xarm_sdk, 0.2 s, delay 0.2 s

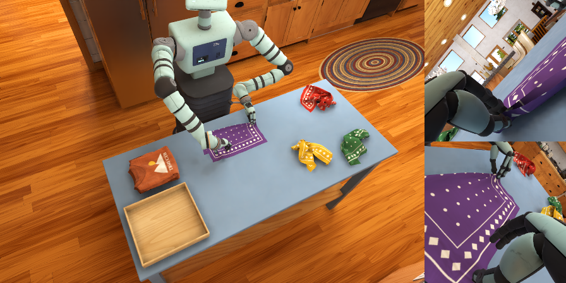R 516 -119 891, 1 0 -100, -11 99 0, 43, tips 13 12 104, 18 67 105, 3 67 105. L 406 127 865, 59 1 -81, -81 -1 -59, 0, tips 13 -28 105, 18 -40 105, 7 -41 106. Base. Camera 1184 -519 2098, -50 26 -82, 42 91 3
right.set_servo_cartesian([515.5, -118.6, 891.1, 179.9, 0.3, -173.8])
right.set_gripper_position(451)
right.move_thumb(12.9, 11.8, 104.4)
right.move_index(17.7, 67.1, 105.4)
right.move_middle(3.4, 67.1, 105.2)
left.set_servo_cartesian([405.6, 127.1, 865.1, -144.1, 0.3, -89.4])
left.set_gripper_position(0)
left.move_thumb(12.9, -28.0, 105.2)
left.move_index(18.0, -39.6, 104.6)
left.move_middle(6.8, -40.6, 106.1)
base.move(0.0, 0.0, 0.0)

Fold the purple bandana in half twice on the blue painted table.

right.set_servo_cartesian([514.7, -115.5, 891.0, 180.1, 0.0, -174.2])
right.set_gripper_position(453)
right.move_thumb(13.0, 11.6, 104.4)
right.move_index(17.6, 67.5, 105.3)
right.move_middle(3.4, 66.7, 105.2)
left.set_servo_cartesian([405.7, 127.1, 865.0, -144.1, 0.3, -89.4])
left.move_thumb(15.4, -53.8, 94.2)
left.move_index(16.2, -26.6, 98.0)
left.move_middle(4.0, -31.7, 101.3)
base.move(0.0, -0.1, 0.0)
